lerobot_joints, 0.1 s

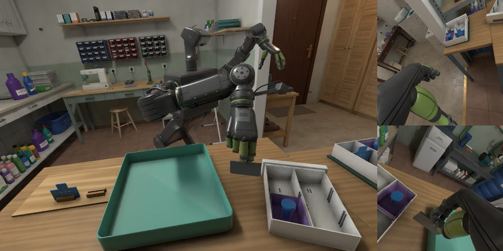R joints 97 40 -79 81 -125 105 -96, 591 -306 171, -1 0 -100, 61 -79 -1, 0, tips 15 39 124, 23 53 125, 6 52 125, -11 43 56, -22 42 51. L joints 29 111 18 123 113 -86 37, 305 336 312, 0 0 -100, -100 0 0, 96, tips 15 12 123, 21 -106 124, 4 -106 125, -13 -107 122, -28 -104 102. Torso joints 317. Base. Camera 814 -666 465, -72 55 -42, 64 77 -8
{"right_j1.pos": 96.7, "right_j2.pos": 39.8, "right_j3.pos": -79.4, "right_j4.pos": 81.1, "right_j5.pos": -125.1, "right_j6.pos": 105.4, "right_j7.pos": -96.0, "right_grip.pos": 0, "right_thumb_x.pos": 15.1, "right_thumb_y.pos": 38.9, "right_thumb_z.pos": 123.9, "right_index_x.pos": 23.1, "right_index_y.pos": 53.5, "right_index_z.pos": 125.2, "right_middle_x.pos": 5.7, "right_middle_y.pos": 52.4, "right_middle_z.pos": 125.1, "right_ring_x.pos": -10.6, "right_ring_y.pos": 42.6, "right_ring_z.pos": 55.6, "right_little_x.pos": -22.0, "right_little_y.pos": 41.7, "right_little_z.pos": 51.0, "left_j1.pos": 29.2, "left_j2.pos": 111.3, "left_j3.pos": 18.2, "left_j4.pos": 123.1, "left_j5.pos": 112.9, "left_j6.pos": -86.4, "left_j7.pos": 37.2, "left_grip.pos": 100, "left_thumb_x.pos": 15.0, "left_thumb_y.pos": 12.0, "left_thumb_z.pos": 123.1, "left_index_x.pos": 21.1, "left_index_y.pos": -105.6, "left_index_z.pos": 124.2, "left_middle_x.pos": 4.0, "left_middle_y.pos": -106.2, "left_middle_z.pos": 125.3, "left_ring_x.pos": -12.6, "left_ring_y.pos": -106.9, "left_ring_z.pos": 121.5, "left_little_x.pos": -28.2, "left_little_y.pos": -104.4, "left_little_z.pos": 102.2, "t1.pos": 316.6, "forward.pos": 0.0, "left.pos": 0.0, "turn_left.pos": 0.0}

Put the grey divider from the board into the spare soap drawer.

{"right_j1.pos": 96.4, "right_j2.pos": 29.7, "right_j3.pos": -81.0, "right_j4.pos": 68.2, "right_j5.pos": -126.9, "right_j6.pos": 103.1, "right_j7.pos": -95.6, "right_grip.pos": 0, "right_thumb_x.pos": 16.4, "right_thumb_y.pos": 53.9, "right_thumb_z.pos": 118.6, "right_index_x.pos": 21.7, "right_index_y.pos": 45.7, "right_index_z.pos": 122.1, "right_middle_x.pos": 5.6, "right_middle_y.pos": 44.6, "right_middle_z.pos": 121.5, "right_ring_x.pos": -10.8, "right_ring_y.pos": 42.9, "right_ring_z.pos": 55.3, "right_little_x.pos": -21.5, "right_little_y.pos": 41.7, "right_little_z.pos": 51.0, "left_j1.pos": 29.2, "left_j2.pos": 111.2, "left_j3.pos": 18.1, "left_j4.pos": 123.0, "left_j5.pos": 112.9, "left_j6.pos": -86.4, "left_j7.pos": 37.2, "left_grip.pos": 100, "left_thumb_x.pos": 15.0, "left_thumb_y.pos": 11.9, "left_thumb_z.pos": 123.1, "left_index_x.pos": 21.1, "left_index_y.pos": -105.6, "left_index_z.pos": 124.2, "left_middle_x.pos": 4.0, "left_middle_y.pos": -106.2, "left_middle_z.pos": 125.3, "left_ring_x.pos": -12.6, "left_ring_y.pos": -106.9, "left_ring_z.pos": 121.5, "left_little_x.pos": -28.2, "left_little_y.pos": -104.4, "left_little_z.pos": 102.2, "t1.pos": 316.7, "forward.pos": 0.0, "left.pos": 0.0, "turn_left.pos": 0.0}
